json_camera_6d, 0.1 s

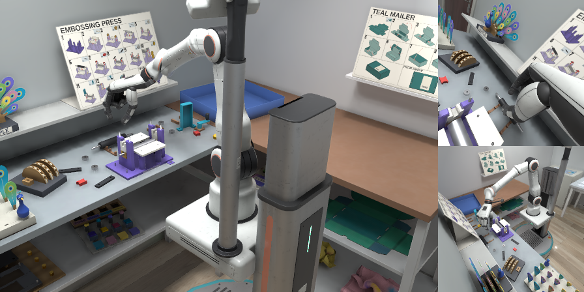R -389 -109 1791, -26 88 40, -95 -30 6, 18, tips 21 39 176, 22 94 178, 9 61 105, -14 58 93, -31 55 85. Base. Camera 889, 2 -89 -46
{"arm": {"position": [-0.389, -0.109, 1.791], "rotation": [-0.172, 0.371, -0.913, -0.951, -0.303, 0.056], "gripper": 0.018, "thumb": [0.021, 0.039, 0.176], "index": [0.022, 0.094, 0.178], "middle": [0.009, 0.061, 0.105], "ring": [-0.014, 0.058, 0.093], "little": [-0.031, 0.055, 0.085]}, "base": [0.000, 0.000, 0.000]}

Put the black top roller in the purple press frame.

{"arm": {"position": [-0.401, -0.095, 1.824], "rotation": [-0.371, 0.332, -0.867, -0.874, -0.440, 0.206], "gripper": 0.018, "thumb": [0.021, 0.039, 0.176], "index": [0.022, 0.094, 0.177], "middle": [0.009, 0.061, 0.106], "ring": [-0.014, 0.058, 0.093], "little": [-0.030, 0.055, 0.085]}, "base": [0.000, 0.000, 0.000]}
